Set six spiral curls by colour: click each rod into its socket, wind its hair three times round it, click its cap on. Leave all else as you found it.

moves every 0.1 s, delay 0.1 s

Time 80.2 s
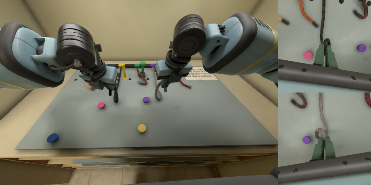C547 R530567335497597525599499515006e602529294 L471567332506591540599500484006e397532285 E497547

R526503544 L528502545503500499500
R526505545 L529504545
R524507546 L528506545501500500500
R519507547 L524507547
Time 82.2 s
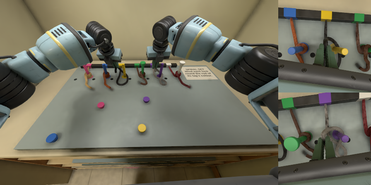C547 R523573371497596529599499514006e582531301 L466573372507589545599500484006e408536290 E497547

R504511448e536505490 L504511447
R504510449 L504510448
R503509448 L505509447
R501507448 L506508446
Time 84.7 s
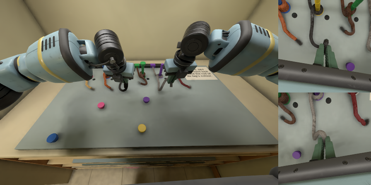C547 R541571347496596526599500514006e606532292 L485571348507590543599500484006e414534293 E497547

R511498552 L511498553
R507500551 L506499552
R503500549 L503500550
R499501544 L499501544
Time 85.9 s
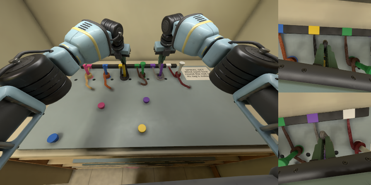C547 R532572389496596527599500514006e562530303 L474572389507590544599500484006e437533296 E497547

R482503475 L485504471
R490505468e535502498 L492504465
R496506462 L498505460
R501506457 L501506457
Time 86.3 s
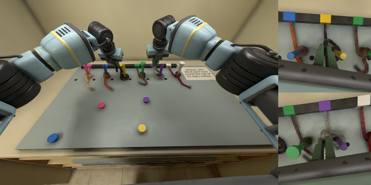C547 R523573377497596528599499514006e575531303 L466572376507589544599500484006e411536292 E497547

R504506452 L504507453
R505509448 L506508449
R506510446e537504488 L507509446
R507509446e532501488 L508509446
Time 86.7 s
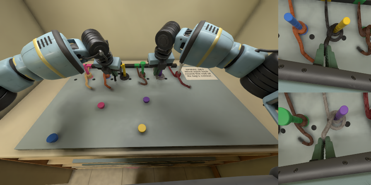C547 R524575359497596528599500514006e588533300 L467575358507589545599500484006e401537288 E497547

R509507448 L510508449
R510507453 L511506455
R510502472 L511501474
R510497492 L510496496
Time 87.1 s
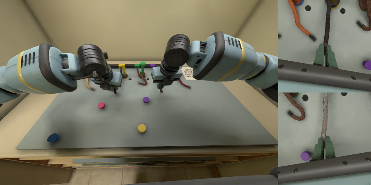C547 R528579336497596528599499514006e602535295 L471579335507589545599500484006e395539285 E497547

R512490516 L513490520
R514486535 L516485537
R521486543 L522485544
R529488543e503493498 L529488544
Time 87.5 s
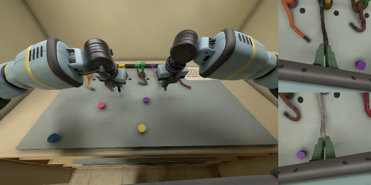C547 R533575345497596527599500514006e602533294 L477574345507590543599500484006e406536290 E497547

R529491545e499494500 L529492546
R524494547e491497504 L524494548
R515497548e479497510 L515496549
R508499546 L507499548
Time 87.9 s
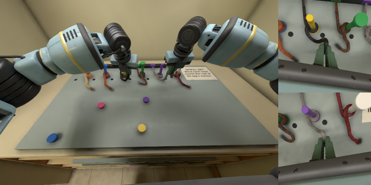C547 R545571364496596527599500514006e598531296 L488570364507590543599500484006e425533295 E497547

R502500542 L501500544
R496503537 L496502538
R492502534 L492501535
R483502528 L483501529
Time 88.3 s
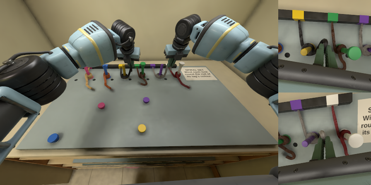C547 R545572381496596527599500514006e582531301 L488572382507590543599500484006e441533296 E497547

R473501522 L473501521
R465501514 L466500514
R464501502 L465500502
R466501491 L468501491
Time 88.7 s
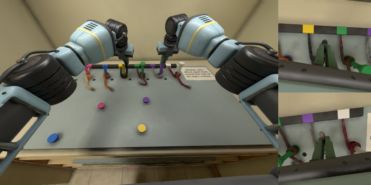C547 R534572389496596527599500514006e563530303 L477572390507590544599500484006e438533296 E497547

R472501483 L473502481
R480502475e523501500 L482503473
R488504469e532501499 L489504468
R497505463e538503497 L498505462
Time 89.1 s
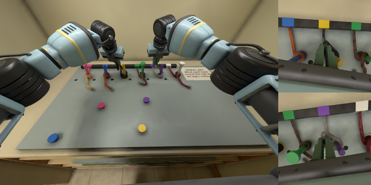C547 R524572383497596528599499514006e567531303 L467572383507589544599500484006e421535294 E497547

R505504458e543504494 L506504457
R517507455e549504490 L517507455
R529507458 L529506459
R536508466 L537507467
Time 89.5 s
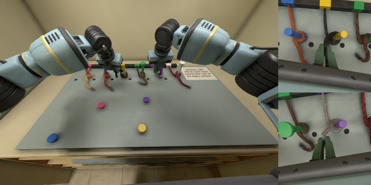C547 R527575364497596528599499514006e591532299 L471574363507589545599500484006e407537290 E497547

R538510476 L539510476
R529515484 L529515484
R514522489 L514522489
R504519493499500500500 L505519492
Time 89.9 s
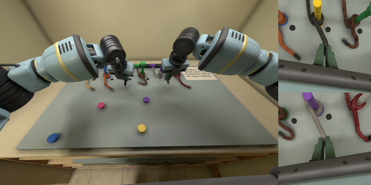C547 R540579355496596528599500514006e603535294 L483579355506589544599501485006e412538292 E497547

R502509495 L503509494
hold
R501500497
hold
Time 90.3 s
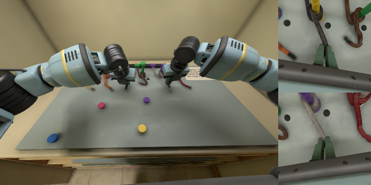C547 R541584353496596528599500514006e605538293 L484584353506589545599500485006e412541292 E497547

hold
L502499497
hold
R500502501 L501501500
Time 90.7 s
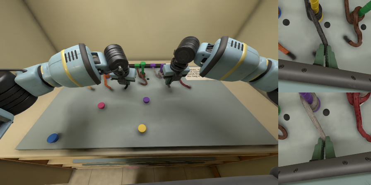C547 R541584353496596528599500514006e605538293 L484584353507589544599500485006e412541292 E497547

R499506504 L500505504
R499507505 L499507506
R499505505 L499505505
R499502503500500500520 L499503503500500500520
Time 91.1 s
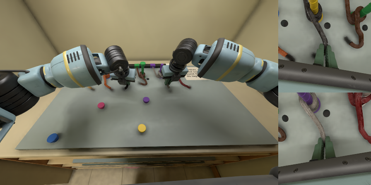C547 R540586355496596527599500514006e604539294 L484586355507590544599500484006e412542292 E497547

hold
R500500500
hold
R500494499 L500495500
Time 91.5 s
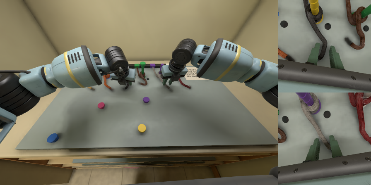C547 R540586355496596527599500514026e603539294 L484586355507590544599500484026e413542292 E497547

R499482498e500487500 L499487500
R494476490501498500504e502486499 L498481497
R486481476502496501500e505490497 L495482492499499500500
R480489464502494501506 L490486486498498500507
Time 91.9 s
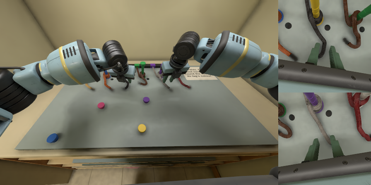C547 R538579352495596528599500516030e603535294 L483580354507590544599500484026e412539292 E497547

R476495458503493501500 L484491480496497500500
R473500454503492501506 L480497474495497501507
R473501453503491502500 L478499471494496501500
R473501452503491502505 L478500469494496500506
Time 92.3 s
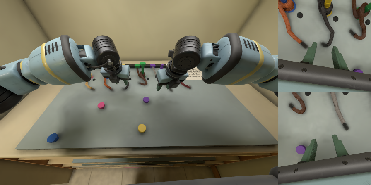C547 R528577333491594532596501526042e606535292 L476577345505592539599500488040e406537290 E497547

R473501453504492502500e493496504 L478500469494496500500
R472501453504491501503e488495507 L477501469493495501504
R473500453503491501500 L477501470493495501500
R474500453503492502500 L478501470494496500500
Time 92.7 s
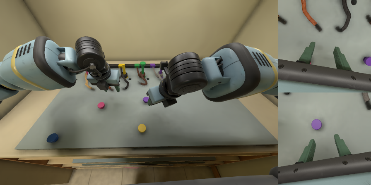C547 R516578313484592536592500539050e602534294 L466577331502595531600500495050e396537285 E497547

R473501453503492502500 L478501470494496500500
R475501456503492501500 L480500473494496501500
R479500463503493501500e470494510 L485501479495497501500
R486500475502495501500 L491501487497498500500
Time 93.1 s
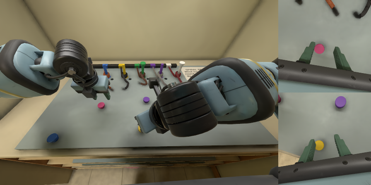C547 R505578292477589539587500550050e588533300 L457578318500597522600500501050e386538278 E497547

R494501489 L496500494498499500500
R499501498 L499500499
hold
hold
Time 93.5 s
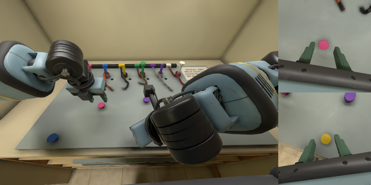C547 R503578289476589539586500552050e585533301 L456578317500598521600500502050e385538277 E497547

R500509501500500500497 L500509499500500500497
R500518501 L499518498
R500521501 L499521498
R500519500 L499517499
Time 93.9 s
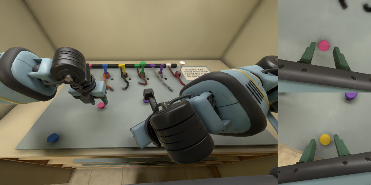C547 R503584290477589539586500552047e585537301 L456584316499598520600500503047e384541277 E497547

R500511500 L500510500
L500504500
R500500500
R500500500499500500460 L500500500500500500460
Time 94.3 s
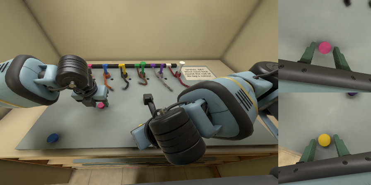C547 R503587290476589539586500552047e585539301 L456586316500598521600500502047e384542276 E497547

R500500500499500500460 L500500500500500500460
R500500500500500500460 L500500500500500500461
R501500500500500500468
R500499501 L500499500
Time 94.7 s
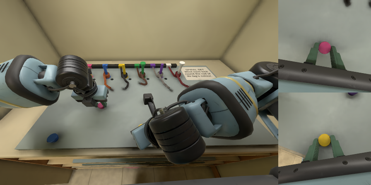C547 R503587290476589539586500552030e586539301 L456586316500598521600500502030e384542276 E497547

R498491506 L498493503
R495484514 L495485508
R491482529 L489482518500498500500
R487483543e500488499 L483483529500496500500
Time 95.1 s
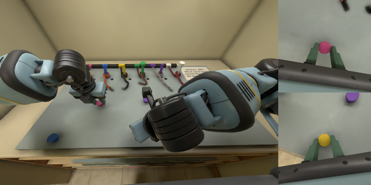C547 R501582296476589538586500552030e586536301 L453581320499598521600500503030e384540276 E497547

R485484550501500500500 L480485535500495500500
R485485551 L478485536501496500500
R485486551 L478485537501496500500
R484485551 L478485537500495500500
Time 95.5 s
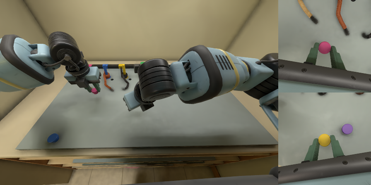C547 R494575318477589538586500552030e584533301 L444575336498598521600499510030e385537277 E497547

R484486551e484492503 L478485537500495501500
R484486550 L478485537501495501500
R485485550 L478485536501496500500
R485485551 L478485537501496500500
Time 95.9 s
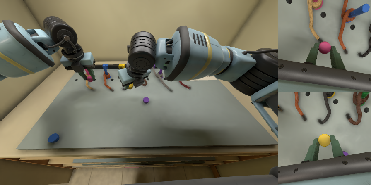C547 R488570337476589538585500552030e578531302 L436570350497598520599500516030e388535280 E497547

R484485551 L478485537501495500500
R484486550 L479486537501495501500
R485486548 L479486535501496501500
R486487544 L481487532501496501500
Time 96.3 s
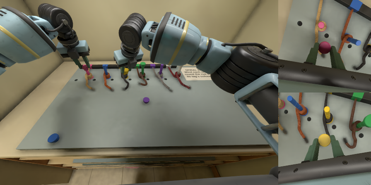C547 R481563361476589538585501552030e560529303 L425563367495598520597500523030e399529286 E497547

R488488539 L484488528501496500500
R490490532 L487491523
R492493525 L490493517500498501500
R495496514 L495496509
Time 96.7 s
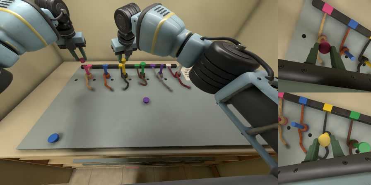C547 R477560374476589538585501552030e547527301 L420559376495598520596499527030e410525290 E497547

R498498505501500499500 L499498503
hold
hold
R501507496 L502506494
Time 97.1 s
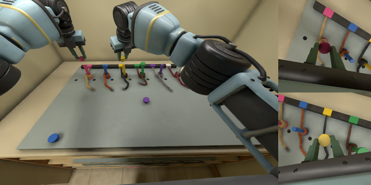C547 R476559376476589539585500552030e540526299 L419558377494598520596500528030e415524292 E497547

R502514493 L505511489
R501514496 L503511490
R500509501 L501509496
R499506503 L500506500
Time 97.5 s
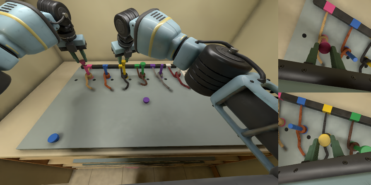C547 R477563375477589539585500552030e544529301 L420562374494598520596500528030e407527290 E497547

R498504503 L500505501
R498504503 L500504501
R499504502 L499504501
R500504501 L499504501
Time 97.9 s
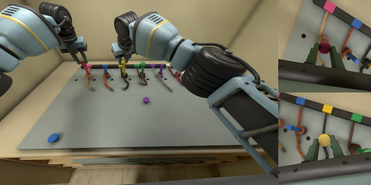C547 R476565376477589539585500552030e542530301 L420564375494598520596500528030e407528290 E497547

R500506499 L500505500
hold
hold
hold
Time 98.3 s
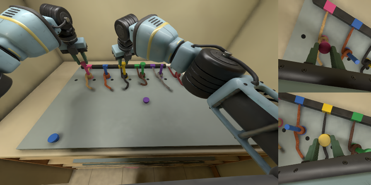C547 R476567376477589539585500552030e542531301 L420565375494598520596500528030e407528290 E497547

hold
R500506500 L500506500
R500511500e504503501 L500512500
R500515499 L500514500
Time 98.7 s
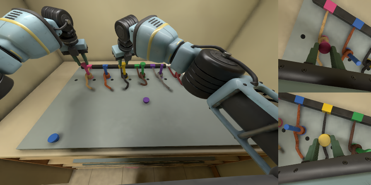C547 R476567376476589540585500552030e543530301 L420566375494598521596500528030e406529290 E497547

R500518500 L500516499
R499518500 L500517499
R499517500 L500515499
R499510500 L500507500
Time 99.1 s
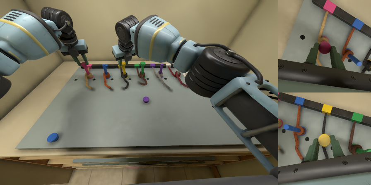C547 R476567377475588541586500552030e544530302 L419566375494597522596500528030e405530290 E497547

R499502500 L500500500
R499500499 L500497500
R499498499 L500496499
hold
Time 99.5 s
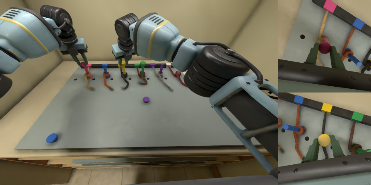C547 R477566376477589539586500552030e543529300 L420566374494598520596500528030e406529289 E497547

hold
L500499499500500500500
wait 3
L500500500500500500500
hold
hold
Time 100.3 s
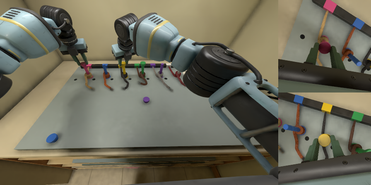C547 R477566376477589538586500552030e543529300 L420566374495598520596499528030e406529289 E497547

hold
R499498499500500500514 L500500499500500500514
hold
R500499500
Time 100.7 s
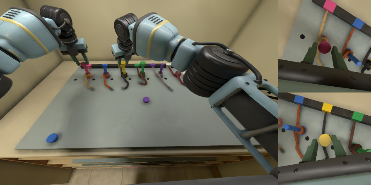C547 R476566375477589539586500552044e543529300 L420566374495598520596499528044e406529289 E497547

hold
R501499501 L500498500
R501494500 L500489497
R501489499 L500482492500499501500
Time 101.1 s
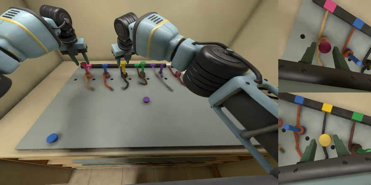C547 R476566376477589538586500552044e542529300 L420565374495598520596500528044e406529289 E497547

R502490496 L500487481500495501500
R505494492 L501497471500490500500
R509498486499501500500 L500504464500486499500
R513501480498503499500 L501507460500484500503
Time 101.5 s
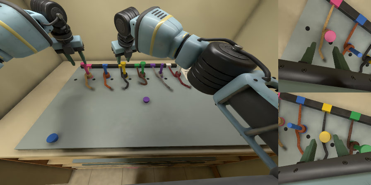C547 R479562372477589538586500551044e548527301 L420561363492598519592500540044e395529283 E497547

R515505476497503499500 L501508458500483500500
R516508475496503499503 L501509457499483500500
R516510475495504499500 L501509458499483499500
R515510475496504498500e522501501 L501509458499482499500
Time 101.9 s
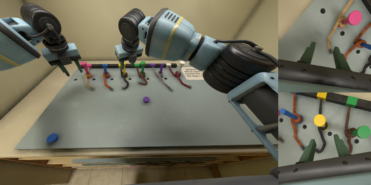C547 R485565362481592535589501547047e560529303 L420565345487598517579500561047e383532275 E497547

R515509475496504498500e521499500 L500508458499482500500e480498481
R516508475496504498500 L501508458500483500500e482493481
R516508475496504499500 L501508458500483500503
R516509475496503499503 L501509458499483499500e484500482
